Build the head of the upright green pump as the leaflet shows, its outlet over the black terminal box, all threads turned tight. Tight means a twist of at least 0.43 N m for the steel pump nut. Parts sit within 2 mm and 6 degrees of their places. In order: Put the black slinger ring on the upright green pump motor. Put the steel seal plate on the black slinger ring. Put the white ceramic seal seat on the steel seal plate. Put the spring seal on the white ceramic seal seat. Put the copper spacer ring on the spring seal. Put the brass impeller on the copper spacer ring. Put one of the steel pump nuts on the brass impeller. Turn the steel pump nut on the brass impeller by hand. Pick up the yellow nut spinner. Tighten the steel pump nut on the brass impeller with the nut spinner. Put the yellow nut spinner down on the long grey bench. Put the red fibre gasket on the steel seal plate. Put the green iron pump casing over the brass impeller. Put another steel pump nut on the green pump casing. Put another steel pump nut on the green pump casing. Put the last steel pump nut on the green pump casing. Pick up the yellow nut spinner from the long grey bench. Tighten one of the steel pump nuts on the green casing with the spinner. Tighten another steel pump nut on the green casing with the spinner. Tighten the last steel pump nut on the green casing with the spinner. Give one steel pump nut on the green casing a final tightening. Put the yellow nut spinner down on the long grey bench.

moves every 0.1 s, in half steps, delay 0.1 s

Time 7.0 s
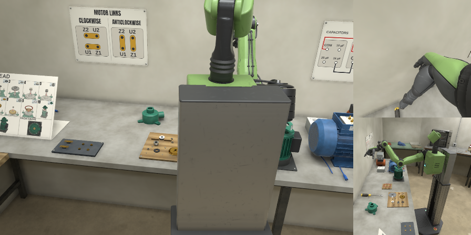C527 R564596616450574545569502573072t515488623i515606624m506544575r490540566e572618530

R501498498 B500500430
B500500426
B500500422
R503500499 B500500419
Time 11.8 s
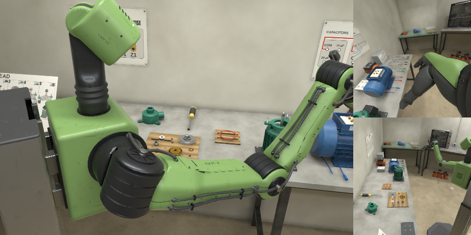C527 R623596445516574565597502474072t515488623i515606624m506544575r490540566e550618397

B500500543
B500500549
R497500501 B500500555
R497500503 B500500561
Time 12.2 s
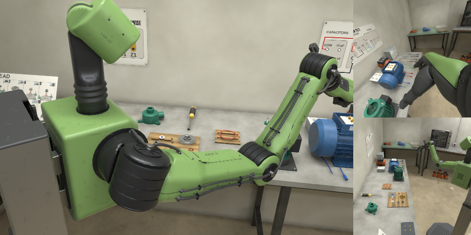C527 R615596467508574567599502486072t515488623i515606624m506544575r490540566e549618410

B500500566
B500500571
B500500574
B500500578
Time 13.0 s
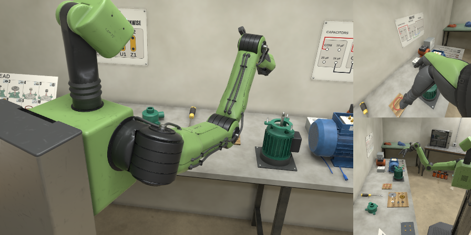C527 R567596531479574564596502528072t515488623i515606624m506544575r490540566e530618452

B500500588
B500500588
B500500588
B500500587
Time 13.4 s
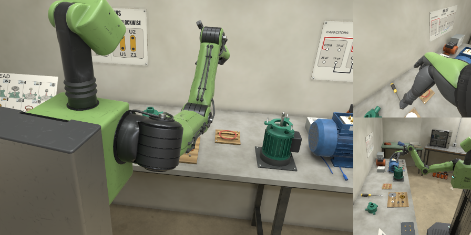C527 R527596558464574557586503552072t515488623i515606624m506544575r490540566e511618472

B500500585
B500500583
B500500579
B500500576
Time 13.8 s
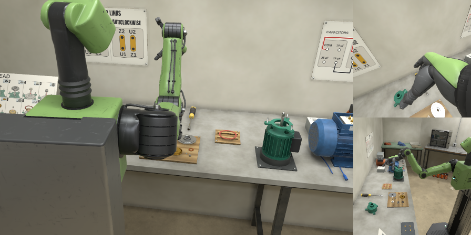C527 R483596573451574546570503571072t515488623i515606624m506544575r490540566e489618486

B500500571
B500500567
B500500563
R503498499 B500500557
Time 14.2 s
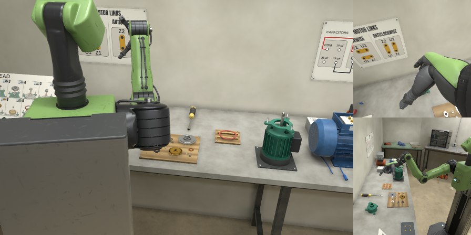C527 R439596578442574533552503586072t515488623i515606624m506544575r490540566e462618495

B500500551
B500500544
R500500500 B500500538
R500500500 B500500531
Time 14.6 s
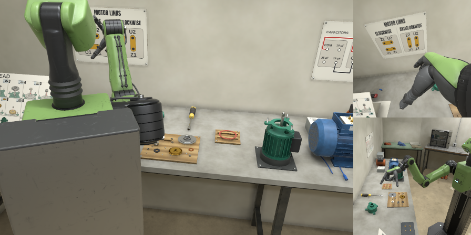C527 R414596575438574525540502591072t515488623i515606624m506544575r490540566e451618497

B500500525
R503500499 B500500517
R504500500 B500500510
hold
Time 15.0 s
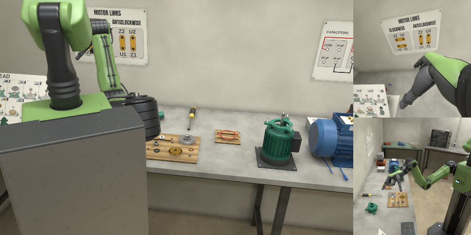C527 R400596573436574521533502594072t515488623i515606624m506544575r490540566e443618497

hold
hold
hold
R516522502498504499500t500502501i500498501
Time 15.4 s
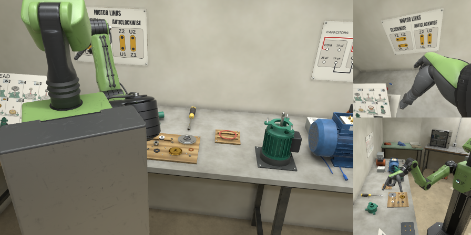C527 R400596573436574520533502594072t515488623i515606624m506544575r490540566e442618497

R535548503494508498500t500510502i500490502
R554570504491512496500t500512501i500488501
R563580503491514496500t500513501i500489500
R569588499489516496500
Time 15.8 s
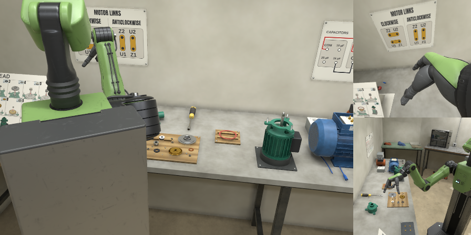C527 R410609573439577522540506591053t515499626i515592626m506544575r490540566e449627496

R569588492490516494500i500491488
R571584487490516494500t500501497i500488482
R573584483490516492500t500505493i501490484
R574582479490516492500t500510485i501492492
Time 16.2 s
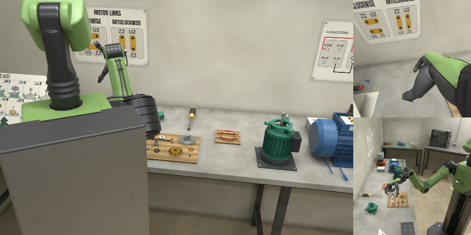C527 R423625571445580523550510586042t515505624i516579611m506544575r490540566e456637493

R575582473491514490500t500510484i500497498
R574578468492514488500t500510488i500496500
R576576465492514488500t499500501i500497500m500500499
R576572458492514488500t500507501i502489497m500500497r500500498
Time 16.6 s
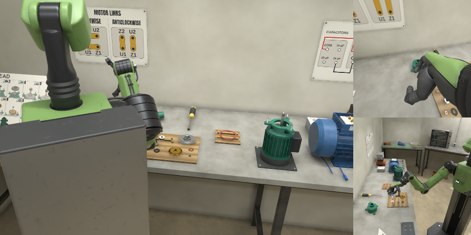C527 R439642566453585523560511580026t516518607i516573607m506544575r490540566e468648487

R575570454492514488500t501503498i500500499m500499500r500500499
R575566449492512486500t502509494i501495498m500500499r500500498
R575562445493512485500t502514493i502491496m500500497r500500497
R572558440493510485500t500499500i499504502m500500501r500500501
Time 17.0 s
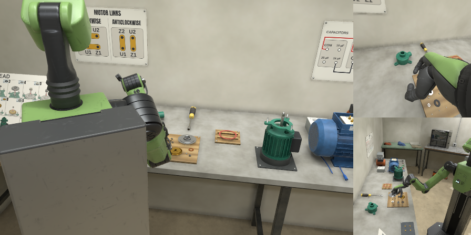C527 R455656556463590523568509573016t517524606i518567605m506543573r490540564e482657478

R572554435493510485500m500500502
R570550430492508482500i498509503
R568548428492506482500r500500501
R559556435494502483500t500499500
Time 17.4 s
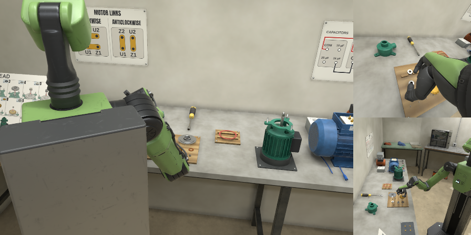C527 R470668542476595521573504568021t517522607i517572608m506543574r490540566e497663466

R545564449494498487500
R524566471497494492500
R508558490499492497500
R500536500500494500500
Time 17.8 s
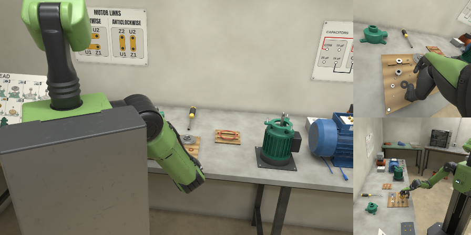C527 R479681533483597518572500569022t517522607i517572607m506544574r490540566e509665454

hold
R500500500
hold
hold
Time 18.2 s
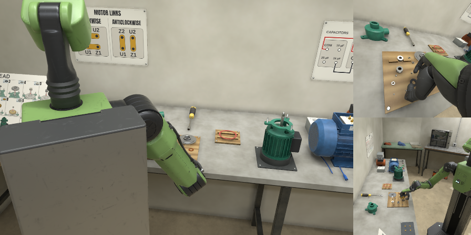C527 R479684533483597517571500571022t517522607i517572607m506544574r490540566e510665451

R509510499492496493500
R519520501486490486500
R521524502484486481500
R519524501484482481500
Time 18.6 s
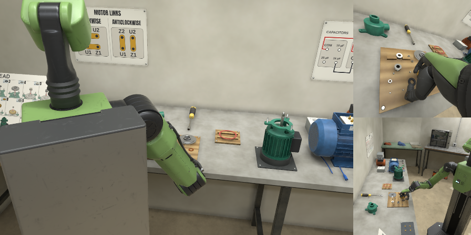C527 R481686533489599510568500574022t517522607i517572607m506544574r490540566e510665452

R517528500488484487500
R513534501494488493500
R509534499499492497500
R504526500500494500500
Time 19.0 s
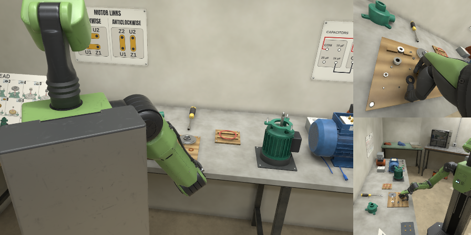C527 R485693533496600503560500580022t517522607i517572607m506544574r490540566e510665451

R501514498
hold
R500504500
hold
Rt501504500i501496501
R500502500t501505500
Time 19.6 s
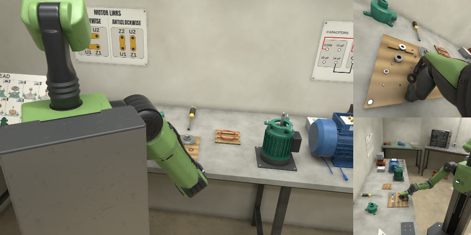C527 R485695533496600503558500581021t516522606i517572607m506544574r490540566e511666449

Ri501496500
Ri500495500
hold
Rt500502500i500496500
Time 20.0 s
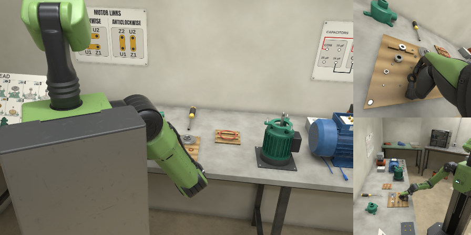C527 R485695533496600503558500581015t517526606i518567607m506544574r490540566e511666449

Rt500502500i500496500
Rt500499500i500499500
Rt500502499i500497499m500500499r500500499
Rm500500497r500500497
Rt500504499i500496499
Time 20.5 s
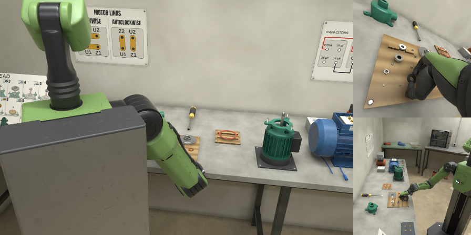C527 R485695533496600503558500581013t517527606i518565607m506543573r490540565e511666449

Rt500503499i501496499m500500497r500500497
Rm500500497r500500497
Rm500500497r500501498
hold
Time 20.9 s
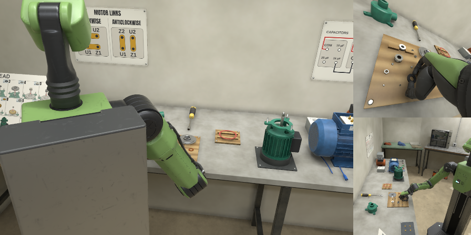C527 R485695533496600503558500581012t518527606i518565607m506544569r490540561e511666449

hold
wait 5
R502494501498502499500
R502486501498504499500
R499474502500506500500m500500499r500500499
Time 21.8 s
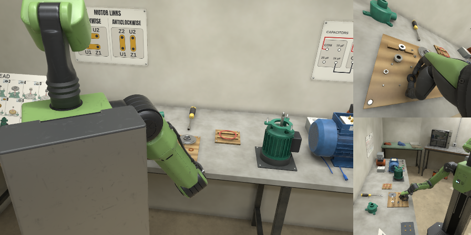C527 R485694533497600502559500581012t518527606i518565608m506544568r490541561e511666450

R500466500502508501500t500504498i501494498m500501498r500501498
R501458503502510501500
R505454510504510500500m500501498r500501498
R510452523511508500500t499502499i500495498
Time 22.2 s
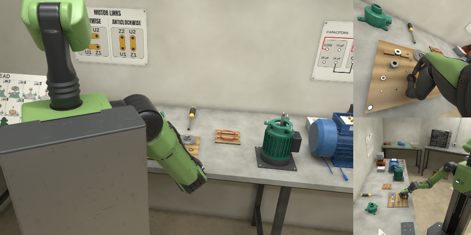C527 R486686534497600504564499576012t518528606i518565608m506545566r490542559e510664454

R517454534517506500500
R522450543522504500500m500499501r500499501
R524446548526502499500t500502499
R527438553528502500500
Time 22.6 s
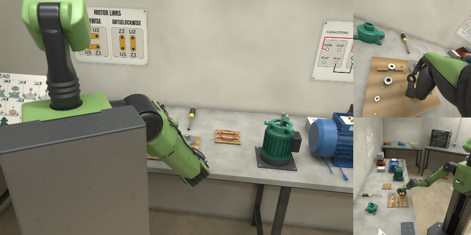C527 R489677541497599517567490574012t517528607i517565608m506544566r490542558e513661458

R528432556530500501500
R527424558532500500500
R526418555534498500500
R525414552536498501500
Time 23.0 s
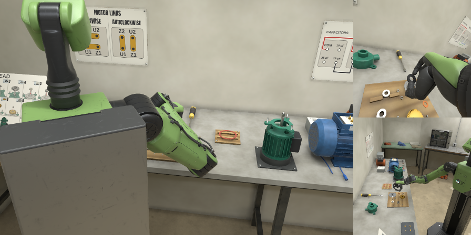C527 R494662554497593538567474570012t518527607i517565608m506544566r490541559e519654462

R524412548533498502500
R521408545533496502500
R518406541533494502500
R518414532530494501500
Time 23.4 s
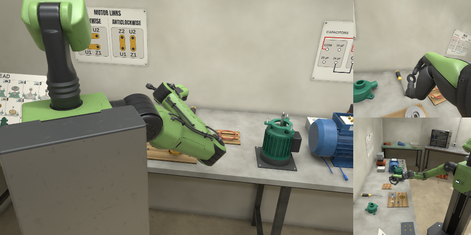C527 R499643565494581559566459563012t518527607i517565608m506544566r490541559e526645466

R514424525525494501500
R508454514515496501500
R502482505
R500498500502500501500
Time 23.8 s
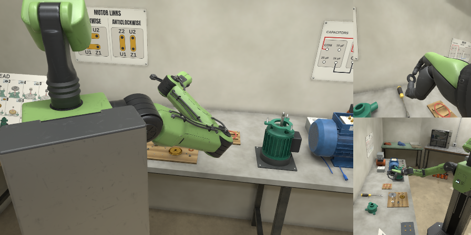C527 R501630570492571569564451559012t518527607i517565608m506544566r490541559e531638467

hold
hold
hold
B500500493
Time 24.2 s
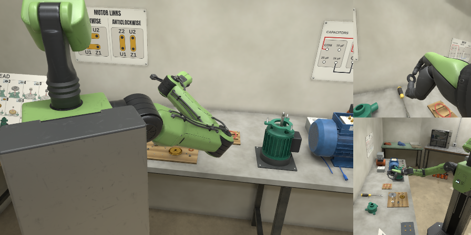C527 R501630570491571570564450558012t518527607i517565608m506544566r490541559e532637467

B500500479
R503500499 B500500462
B500500448
R505500498 B500500438
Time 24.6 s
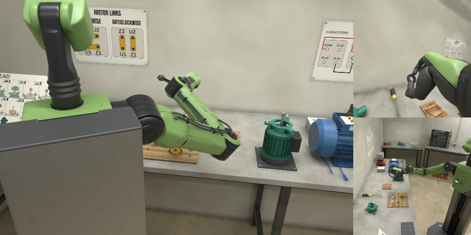C527 R518630563498571570569450552012t518527607i517565608m506544566r490541559e539637458

B500500431
B500500426
B500500424
B500500426
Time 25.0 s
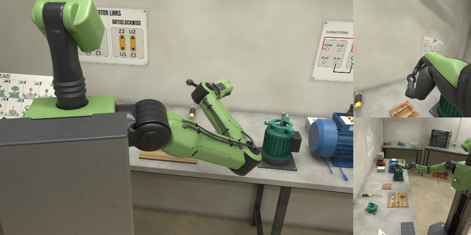C527 R549630547511571570578450538012t518527607i517565608m506544566r490541559e549637442

B500500433
B500500442
B500500454
R497498501 B500500467
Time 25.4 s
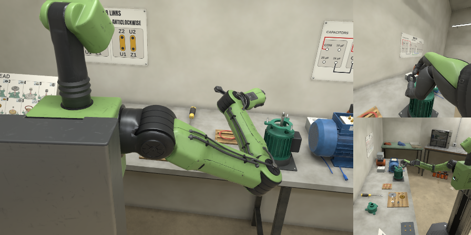C527 R576630524524571566584450523012t518527607i517565608m506544566r490541559e557637420

B500500483
R497498503
hold
hold
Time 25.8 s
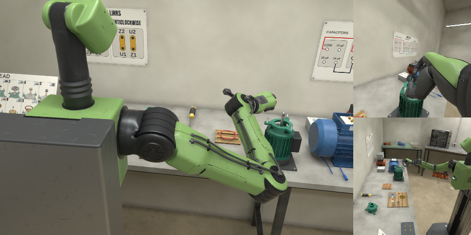C527 R582630518527571565585450520012t518527607i517565608m506544566r490541559e559637413

hold
hold
R525494503496508500500
R552490505493516502500
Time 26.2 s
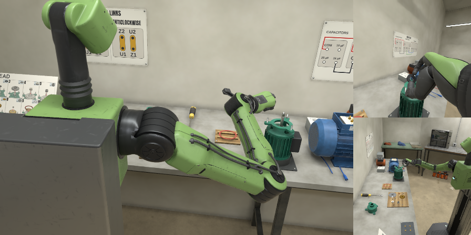C527 R582630518527571565585450519012t518527607i517565608m506544566r490541559e559637414

R575486505488522504500
R589484502485526507500t499503498m500500501
R590484500480526512500i501495498
R580488498479524516500t499504498i501494498m500501499r500501499
